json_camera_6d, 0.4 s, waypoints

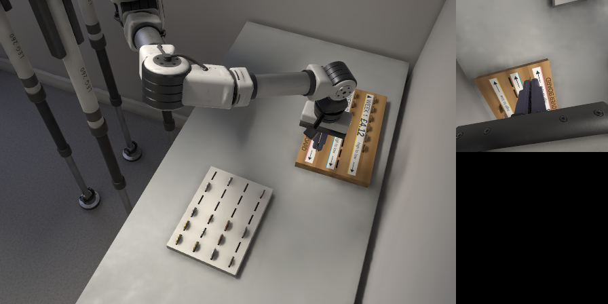R 230 -20 1090, -1 58 81, -93 -31 21, 2. Base. Camera 978, 0 -59 -81
{"arm": {"position": [0.230, -0.020, 1.090], "rotation": [-0.375, 0.751, -0.543, -0.927, -0.308, 0.215], "gripper": 0.002}, "base": [0.000, 0.000, 0.000]}

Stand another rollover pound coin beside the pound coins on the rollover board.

{"arm": {"position": [0.329, -0.101, 1.177], "rotation": [-0.356, 0.758, -0.547, -0.935, -0.291, 0.205], "gripper": 0.000}, "base": [0.000, 0.000, 0.000]}
